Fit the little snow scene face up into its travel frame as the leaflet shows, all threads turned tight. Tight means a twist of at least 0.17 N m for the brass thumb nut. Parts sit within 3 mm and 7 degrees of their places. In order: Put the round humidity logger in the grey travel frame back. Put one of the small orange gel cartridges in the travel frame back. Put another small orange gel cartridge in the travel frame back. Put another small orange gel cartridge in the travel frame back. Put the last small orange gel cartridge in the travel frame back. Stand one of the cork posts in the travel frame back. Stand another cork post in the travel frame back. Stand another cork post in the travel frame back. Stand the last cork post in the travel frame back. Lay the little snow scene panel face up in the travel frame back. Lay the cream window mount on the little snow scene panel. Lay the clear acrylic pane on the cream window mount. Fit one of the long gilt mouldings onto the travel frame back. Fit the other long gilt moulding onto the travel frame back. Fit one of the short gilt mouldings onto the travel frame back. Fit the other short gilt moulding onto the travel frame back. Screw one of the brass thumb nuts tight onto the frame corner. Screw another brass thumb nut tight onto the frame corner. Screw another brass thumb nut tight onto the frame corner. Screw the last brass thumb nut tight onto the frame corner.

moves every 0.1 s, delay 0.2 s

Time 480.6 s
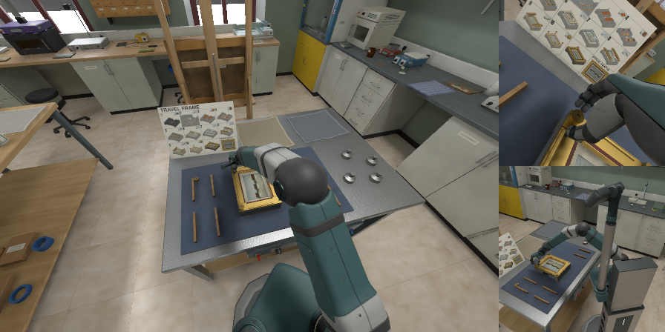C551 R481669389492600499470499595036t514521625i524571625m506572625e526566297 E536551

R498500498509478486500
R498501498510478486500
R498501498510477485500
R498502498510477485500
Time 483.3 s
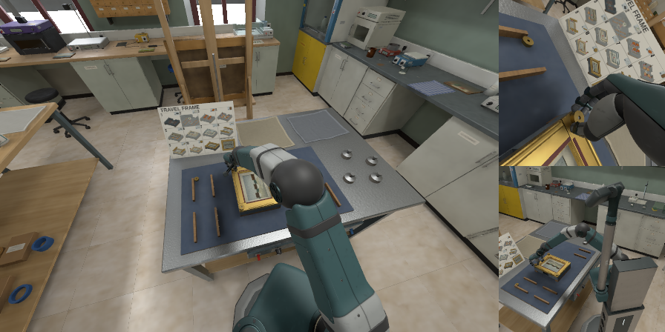C551 R480670388507600504448500586016t509529624i525558625m506561625e524567297 E536551

R504499501496515509500
R503499501498507505500t514525491
hold
hold
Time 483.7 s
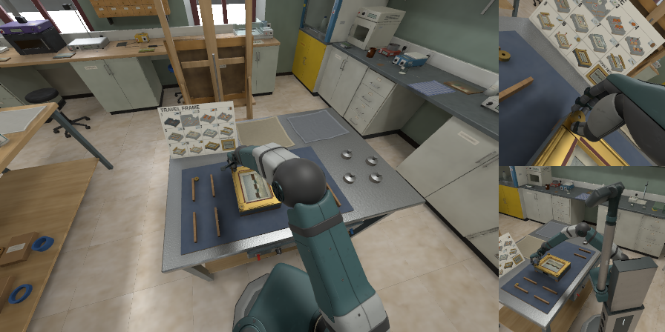C551 R480669388494600498467500594015t511530623i525557625m506562625e525566297 E536551

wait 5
Rt511525490i496489495m499485493
hold
hold
Rt500521493
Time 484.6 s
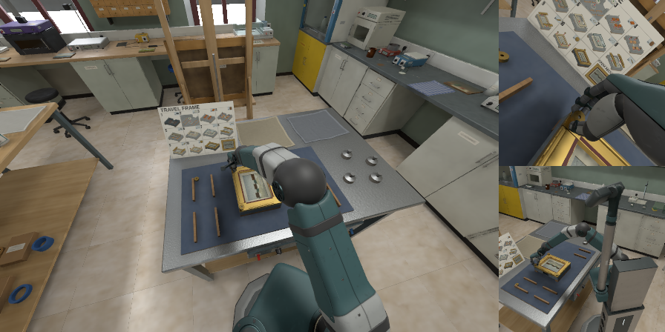C551 R480669388494600498467500594014t518530623i524557625m505562625e525566297 E536551

Rt493514495m501488495
Rt492508497i499490496m501488495
Rt492508497i499489496m501487495
Rt492506498i499492497m500490495
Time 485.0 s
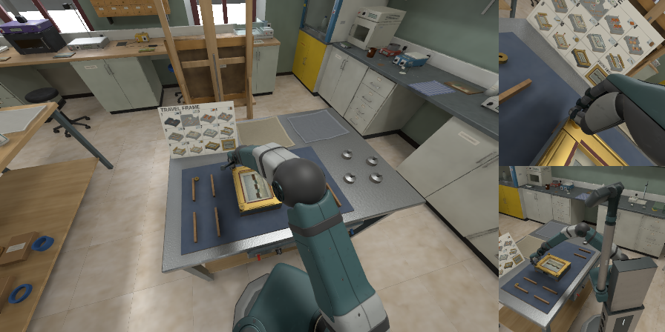C551 R480669389494600498467500594000t527546618i522554624m505559624e526567297 E536551

Rt492494502i500502500m500499498
Rt490482505i501514501m500509500
Rt490477505i502517501m500513501
Rt488475505i500513501m500512501
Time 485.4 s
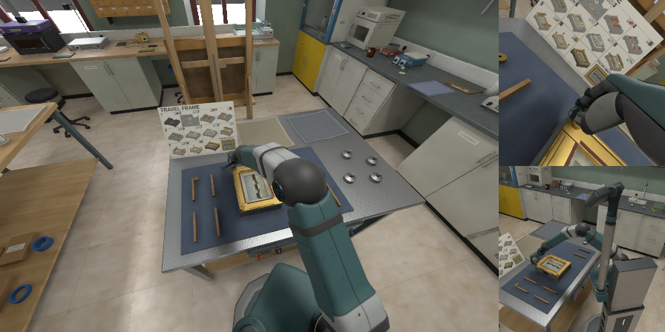C551 R480669389494600498467500595001t525543619i524558624m507561624e526566297 E536551

Rt487477503m500506501
R501501500500500500500t493490500m500501500
Rt497496500
R500501498
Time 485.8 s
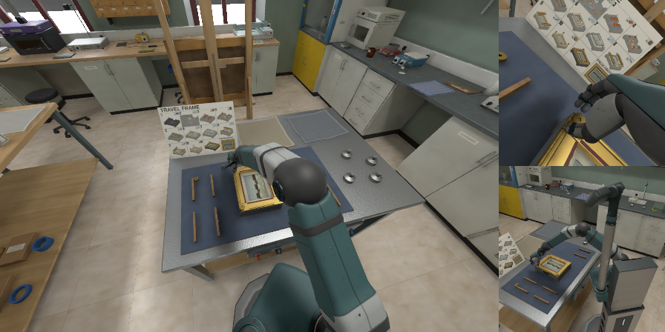C551 R480669389494600498468500595035t515522624i524571625m507572625e525566297 E536551

Rt501500501
Rt502502501
Rt503503500
Rt504503500
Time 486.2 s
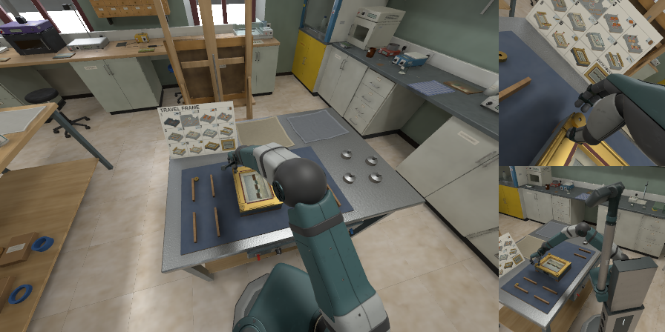C551 R480669389494600498467500595037t512519625i524571625m507571625e525566297 E536551

R499496500t505504500
R499489500
R495482499500499500500t505501500i500503500m500503500
R488477499500497499500t500498500
R474484498500495499500m500502500
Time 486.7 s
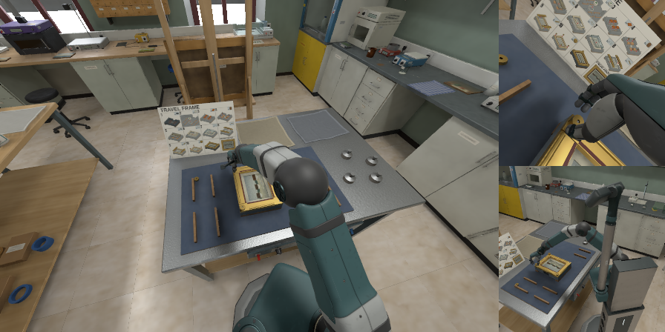C551 R479665388494600498467500594035t516522625i524571625m507572625e526564296 E536551

R460500495501492499500
R451512494501490499500t499499500
R449515494501490499500
R449515493501490499500
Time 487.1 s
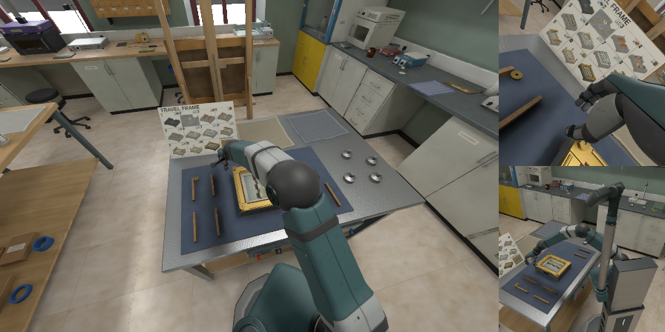C551 R462664387497600498455500589039t515520625i524574625m507574625e519568296 E536551

R449515493501491499500
R449515493501491499500
R449516494501491499500
R457519494501492499500
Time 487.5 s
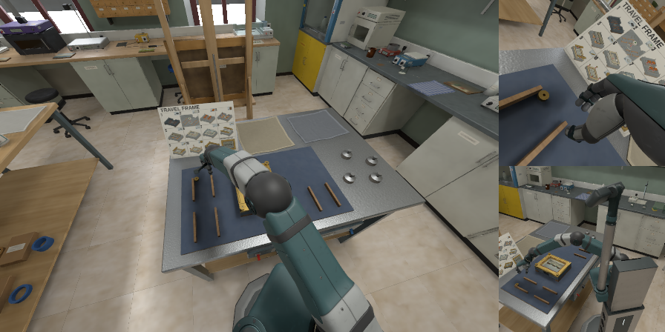C551 R443670384499600499444500583039t515520625i524574625m507574625e509581297 E536551

R471526495501495500500
R485524498501498500500
R495512499
hold
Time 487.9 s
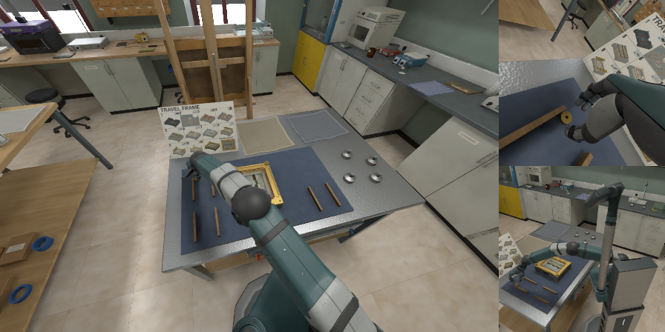C551 R430680383500600500438501578039t515520625i524574625m507574625e502596298 E536551

hold
R500500500
R500500500500500500500
R500503500
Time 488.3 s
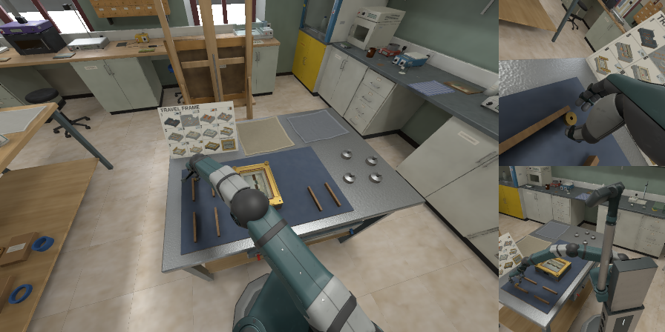C551 R429680383500600500438500578039t515520625i524574625m507574625e502596298 E536551

R499509500
R498513500
R499512500
R500508500
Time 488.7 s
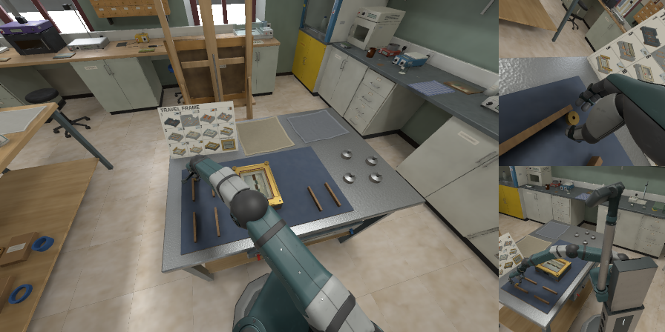C551 R429684383500600499438501578039t515520625i524574625m507574625e501599298 E536551

R500503500501500500500
hold
hold
R501500500500500500500t500506500i500496500m500495500
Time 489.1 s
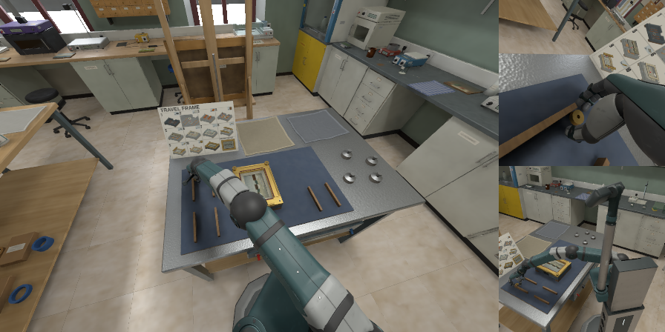C551 R429686383500600500437500578039t515520625i524574625m507574625e501601299 E536551

hold
Ri500496500m500495500
Rt500505500i500496500m500495500
Rt500505499i500496500m500495500
Rt500506499i500496500m500495500
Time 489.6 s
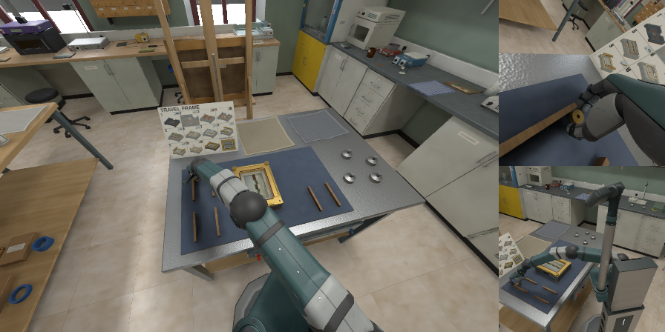C551 R429686383500600500437500578030t515524625i524569625m507569625e501600299 E536551

Rt500505500i500496500m500495500
Rt500501500i500496500m500495500
Rt500498500i500496500m500501500
Ri500495500
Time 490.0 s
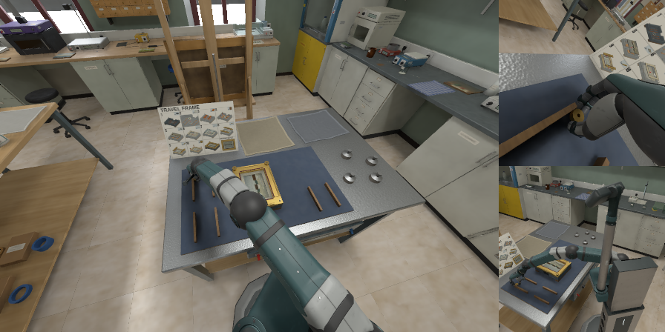C551 R429686383500600500437500578020t515528625i524564625m507563626e501600299 E536551

Rt500503499i500500499m500498499
R500500499t500508498i500499499m500495499
Rt501509498
Rt501507499
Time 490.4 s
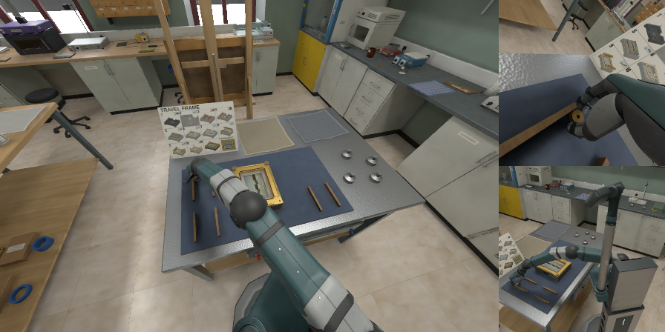C551 R429686383500600500437500578021t515527624i524562625m507563625e501600299 E536551

Ri499497500
Rt500508498i499497499m499496498
Rt500508498
hold
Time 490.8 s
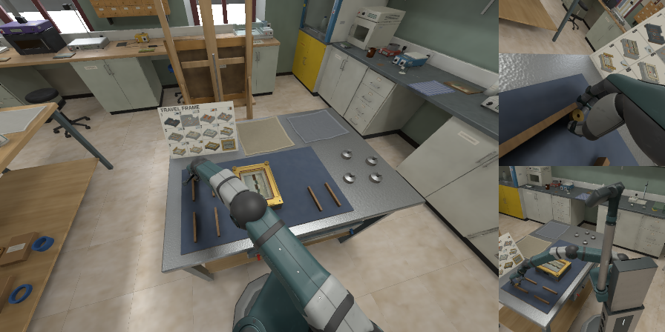C551 R429686383500600500437500578019t516528624i524562625m507562625e501600298 E536551

hold
R508480497500501500500t500508498i500496499
R517462494
R532465488500503500500t500509498m500495498
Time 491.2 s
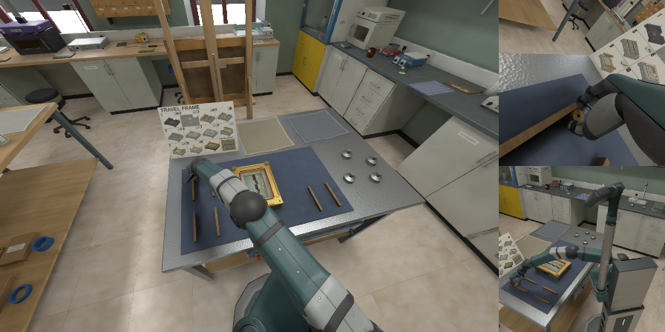C551 R430683382500600500438500578019t516529624i524563625m506562625e502596298 E536551

R545480483500504500500
R551489481500504500500t500510498i499495499m500494498
R553491481500505499500
R553491480499505499500
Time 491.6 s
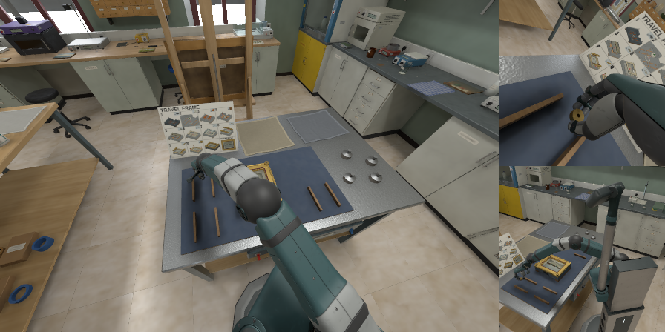C551 R444673377499600501441499581018t515529624i524562625m506562625e511573293 E536551

R552491481499506499500
R552491482499506499500
R553491482499506499500
R553491481500507499500
